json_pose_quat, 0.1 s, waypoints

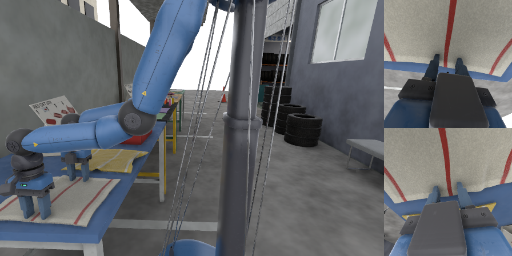R 510 -12 817, 0 0 -100, 100 -8 0, 44. L 526 204 816, 0 0 -100, -100 8 0, 42. Base. Camera 91 740 1232, -4 -97 -26, -100 3 3
{"right": {"position": [0.510, -0.012, 0.817], "rotation": [0.001, -0.735, -0.678, -0.001], "gripper": 0.044}, "left": {"position": [0.526, 0.204, 0.816], "rotation": [0.002, -0.677, 0.736, 0.000], "gripper": 0.042}, "base": [0.000, 0.000, 0.000]}

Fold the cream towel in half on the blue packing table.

{"right": {"position": [0.510, -0.012, 0.815], "gripper": 0.036}, "left": {"position": [0.526, 0.204, 0.814], "gripper": 0.037}}
